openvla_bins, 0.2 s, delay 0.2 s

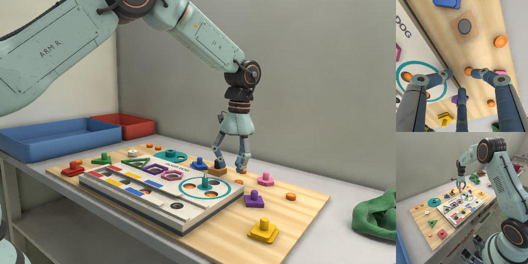R 100 91 805, -7 98 21, 99 8 -6, 41, tips 0 -29 147, 25 14 146, -25 14 147. Base. Camera 1130, 3 -97 -24

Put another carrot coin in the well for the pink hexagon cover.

127 132 129 129 134 129 74 128 128 128 128 128 128 128 128 128 128 128 128
